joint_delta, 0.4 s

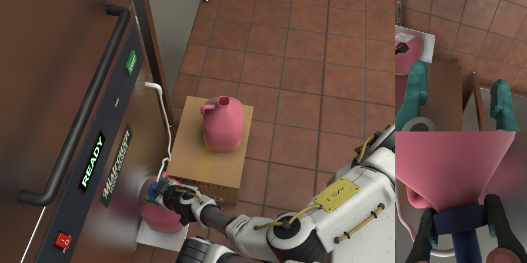R joints -54 92 -49 84 10 -4 73, 599 -122 313, 70 -31 -64, 40 92 0, 51. L joints -17 15 -6 120 2 46 10, 403 107 540, 0 0 -100, 0 100 0, 72. Torso joints 376. Camera 359 184 1329, 14 -45 -88, -98 -22 -4

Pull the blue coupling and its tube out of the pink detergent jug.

R498485502514495498495489 L500499500501500500500500
